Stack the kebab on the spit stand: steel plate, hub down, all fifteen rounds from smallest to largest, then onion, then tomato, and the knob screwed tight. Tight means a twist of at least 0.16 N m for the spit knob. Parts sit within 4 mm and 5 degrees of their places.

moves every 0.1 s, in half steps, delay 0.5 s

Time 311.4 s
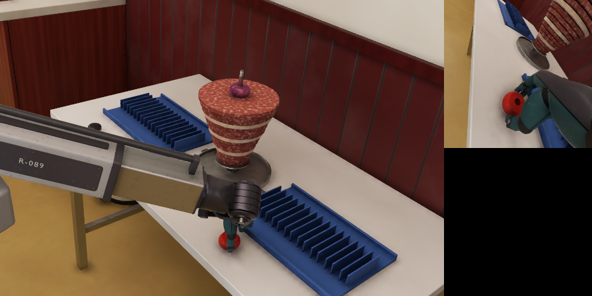C531 R520716501500600500503500600048t516516622i524581623m506578623r492528567l483530558e498658471

R504408549497504501500
R503410560498504499500t499515497i500499500r499501498
R502412566500504500500
R505414570500504500500
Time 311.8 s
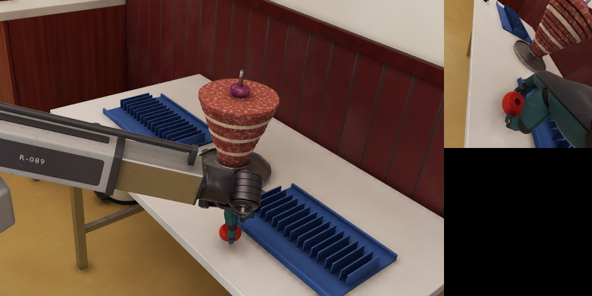C531 R520707501500600499503501600048t516516622i524581623m506578623r492528565l483531556e498651471

R505416570501506498500
R505416570501506498500
R504416572501506498500
R503418573
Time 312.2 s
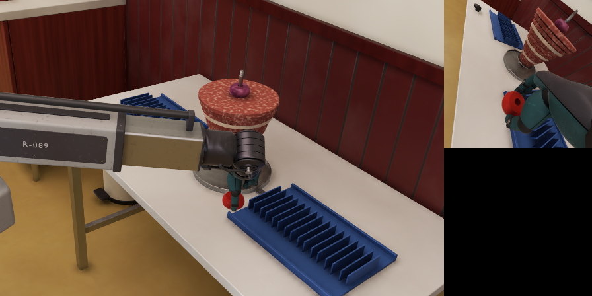C531 R520687510500600498506502600048t516516622i524581623m506578623r492528564l483531556e497634479

R501420577500504500500
R503424578500504500500
R505426583502506501500
R504432585
